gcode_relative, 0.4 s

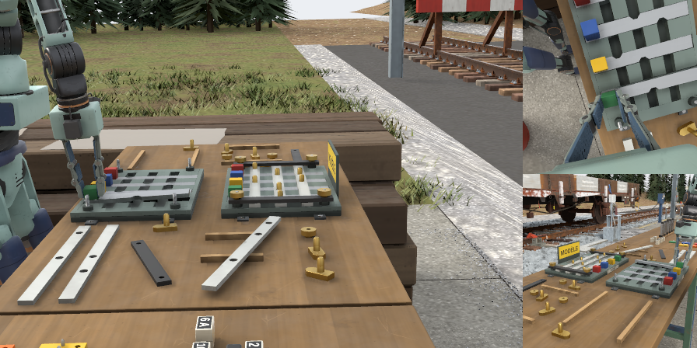R 313 -328 58, 8 14 -99, 100 -1 7, 29. Base. Camera 675 -1828 439, 1 97 -24, 100 -1 -2

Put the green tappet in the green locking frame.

G91 G1 X-1.2 Y2.6 Z-5.4 A-5.3 B0.5 C-0.1 S19.6
